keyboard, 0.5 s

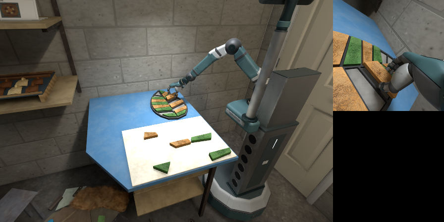R 64 657 1271, -15 99 4, -85 -15 51, 37, tips 15 20 124, 21 73 126, 4 70 124. Base. Camera 711, 1 54 84, 100 -2 0

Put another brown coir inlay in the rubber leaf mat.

> f14 x15
